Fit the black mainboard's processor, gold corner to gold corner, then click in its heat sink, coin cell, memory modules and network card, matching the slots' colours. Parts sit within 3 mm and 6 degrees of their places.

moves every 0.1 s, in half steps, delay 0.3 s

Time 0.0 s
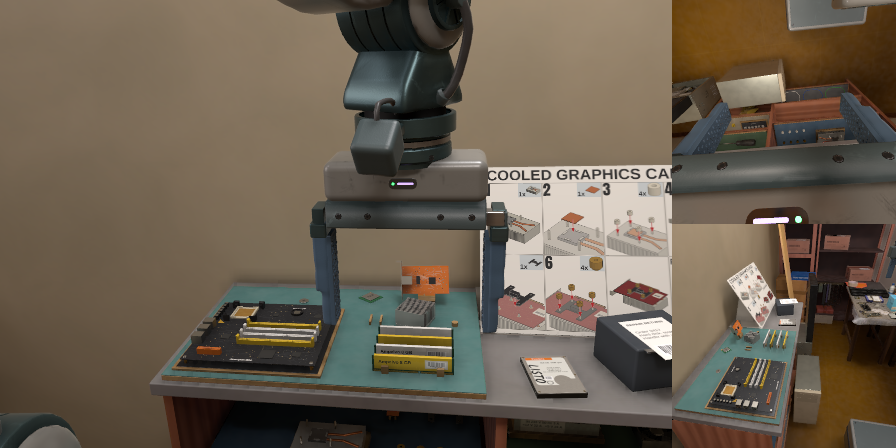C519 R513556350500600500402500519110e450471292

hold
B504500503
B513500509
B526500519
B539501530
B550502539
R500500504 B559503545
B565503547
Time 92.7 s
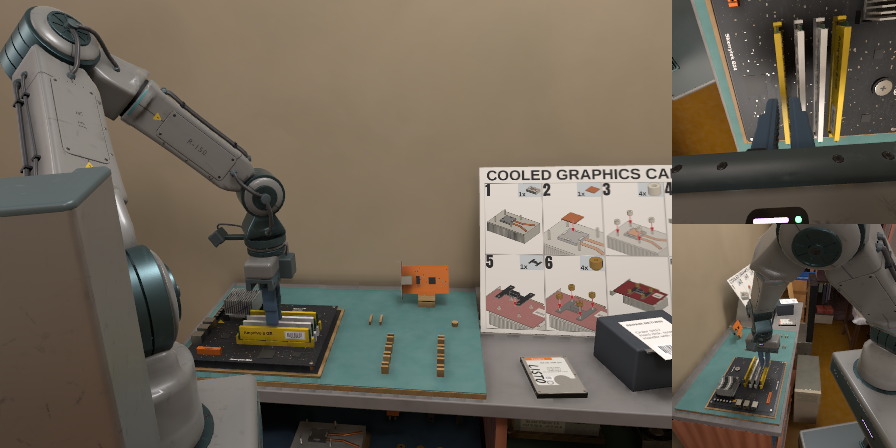C519 R468621474502600500517500599010e407502444

R598492561494500496500e560548560
R598494559494500496500e564552559
R598494561494500498500e570554553
R598494561494500498500e576554547
R598492561494498496500e580554541
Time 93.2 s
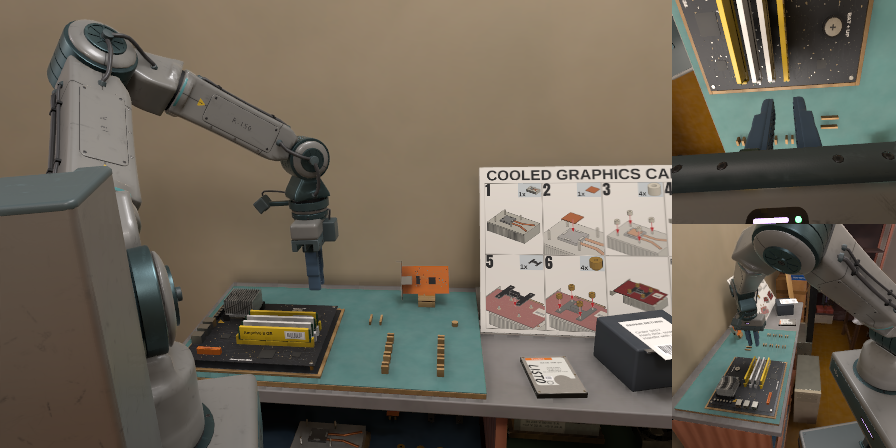C519 R489610487503600494517505598018e418508454

R596492561494498496500e584554535
R596494559494500496500e592558531
R598496561496500496500e600562525
R598498561496500496500e608568517
R592508557496500496500e614576511
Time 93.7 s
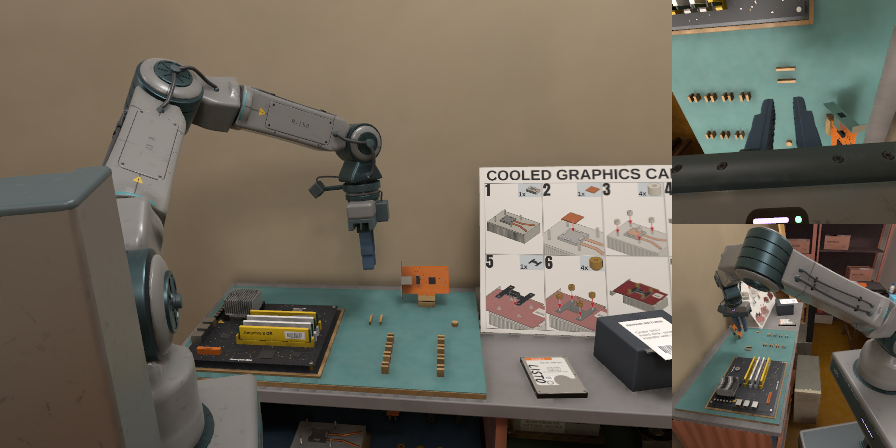C519 R513609502505599488516511598018e438522466

R582522551496500498500
R554534536498498498500
R528536520
R508522510
R502508504500500500500
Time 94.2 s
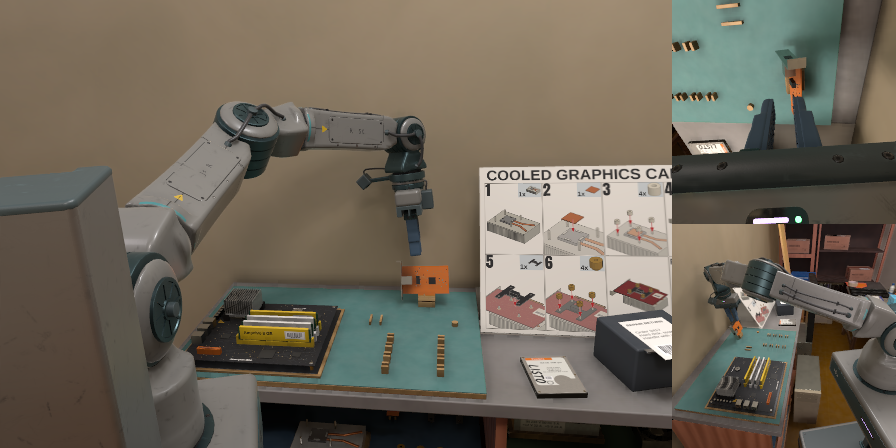C519 R536611516507598483516516597018e465540469

hold
hold
hold
hold
R498514496502502502500
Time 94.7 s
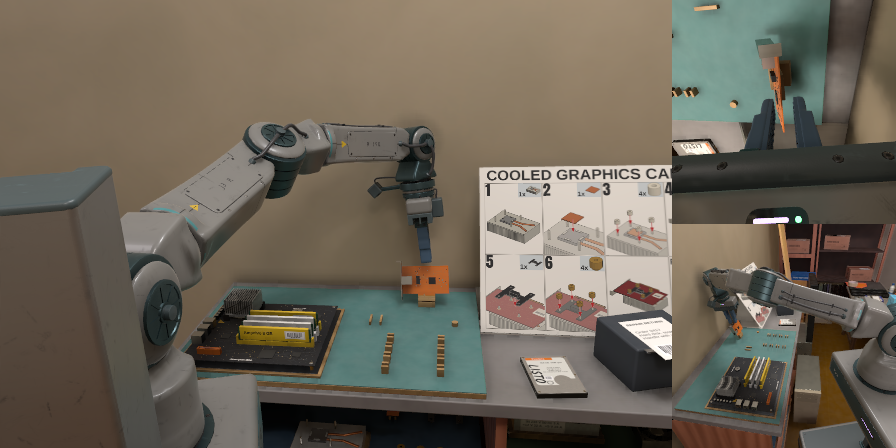C519 R540616519507598483516516597018e472546468

R496526490502504504500
R496532488
R498524492
R500514496
R500504498500502500482
